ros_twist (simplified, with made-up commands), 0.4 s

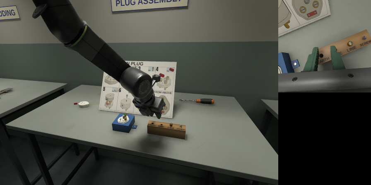R 640 -250 92, 56 -13 -82, -22 -98 0, 24. Base. Camera 130 -383 417, 86 34 -39, 36 -93 -3

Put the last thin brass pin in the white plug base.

twist: {linear: {x: 0.009, y: -0.061, z: -0.005}, angular: {x: 0.01, y: -0.01, z: -0.49}}
gripper: {position: 0.024}
cmd_vel: {linear: {x: 0.000, y: 0.000}, angular: {z: 0.000}}
